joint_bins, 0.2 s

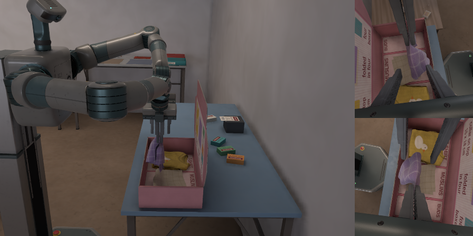R joints 98 40 -99 116 -81 68 -18, 537 -102 222, -1 29 -96, 100 3 0, 3. L joints 109 27 -117 114 -76 40 -9, 535 -15 221, 1 -46 -89, -100 -3 0, 60. Torso joints 747. Base. Camera 608 -1289 752, 0 94 -34, 100 1 3

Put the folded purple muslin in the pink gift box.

128 128 128 128 128 128 128 9 128 129 127 128 127 129 128 128 128 128 128 128
